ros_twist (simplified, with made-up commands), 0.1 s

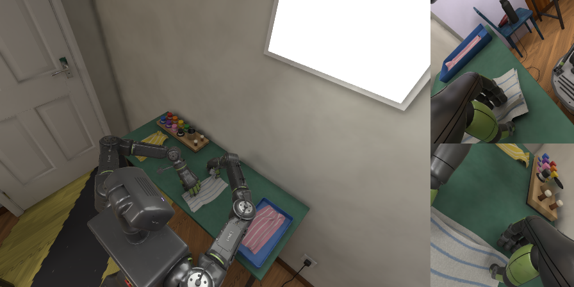R 542 150 22, 0 -6 -100, 10 99 -6, 32, tips 15 24 124, 21 70 125, 4 70 125, -12 70 122, -28 73 109. L 371 167 22, 1 -7 -100, 7 100 -7, 35, tips 15 -22 125, 21 -72 125, 4 -72 125, -12 -72 122, -28 -74 110. Base. Camera -62 -336 1076, 54 44 -72, 67 -74 5

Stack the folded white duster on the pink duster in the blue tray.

right_twist: {linear: {x: 0.003, y: -0.008, z: -0.014}, angular: {x: 0.00, y: 0.00, z: 0.00}}
right_gripper: {position: 0.032}
right_thumb: {thumb_x: 0.000, thumb_y: 0.000, thumb_z: 0.000}
right_index: {index_x: 0.000, index_y: 0.000, index_z: 0.000}
right_middle: {middle_x: 0.000, middle_y: 0.000, middle_z: 0.000}
right_ring: {ring_x: 0.000, ring_y: 0.000, ring_z: 0.000}
right_little: {little_x: 0.000, little_y: 0.000, little_z: 0.000}
left_twist: {linear: {x: 0.004, y: 0.000, z: -0.013}, angular: {x: 0.00, y: 0.00, z: 0.00}}
left_gripper: {position: 0.035}
left_thumb: {thumb_x: 0.000, thumb_y: 0.000, thumb_z: 0.000}
left_index: {index_x: 0.000, index_y: 0.000, index_z: 0.000}
left_middle: {middle_x: 0.000, middle_y: 0.000, middle_z: 0.000}
left_ring: {ring_x: 0.000, ring_y: 0.000, ring_z: 0.000}
left_little: {little_x: 0.000, little_y: 0.000, little_z: 0.000}
cmd_vel: {linear: {x: 0.000, y: 0.000}, angular: {z: 0.00}}
